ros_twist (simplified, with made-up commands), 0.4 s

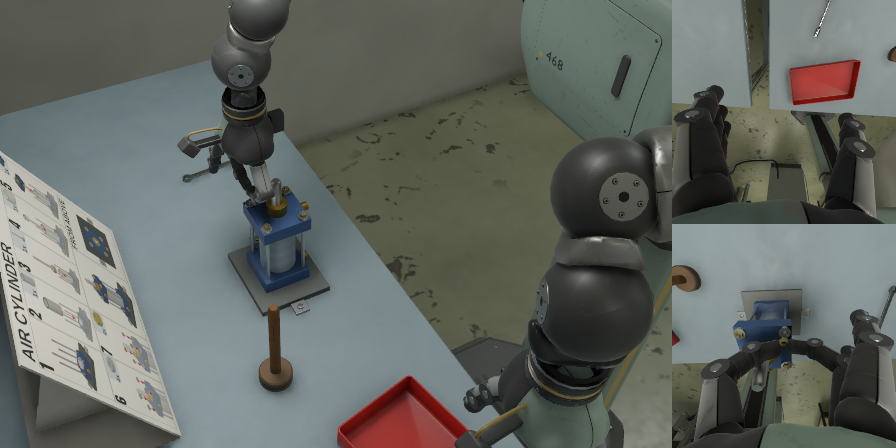R 550 -193 176, 0 1 -100, 4 -100 -1, 4, tips 0 -12 129, 23 80 145, 0 10 132, -23 78 145. L 537 401 340, 0 0 -100, 0 -100 0, 126, tips 0 76 145, 23 -74 147, 0 -74 147, -23 -74 147. Base. Camera 866 606 996, -35 -60 -72, -88 47 4

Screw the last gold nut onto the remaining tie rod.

right_twist: {linear: {x: -0.006, y: -0.006, z: -0.022}, angular: {x: 0.00, y: 0.00, z: 0.00}}
right_gripper: {position: 0.000}
right_thumb: {thumb_x: 0.000, thumb_y: 0.000, thumb_z: 0.000}
right_index: {index_x: 0.000, index_y: 0.000, index_z: 0.000}
right_middle: {middle_x: 0.000, middle_y: 0.000, middle_z: 0.000}
right_ring: {ring_x: 0.000, ring_y: 0.000, ring_z: 0.000}
left_twist: {linear: {x: 0.000, y: 0.000, z: 0.000}, angular: {x: 0.00, y: 0.00, z: 0.00}}
left_gripper: {position: 0.126}
left_thumb: {thumb_x: 0.000, thumb_y: 0.000, thumb_z: 0.000}
left_index: {index_x: 0.000, index_y: 0.000, index_z: 0.000}
left_middle: {middle_x: 0.000, middle_y: 0.000, middle_z: 0.000}
left_ring: {ring_x: 0.000, ring_y: 0.000, ring_z: 0.000}
cmd_vel: {linear: {x: 0.000, y: 0.000}, angular: {z: 0.000}}
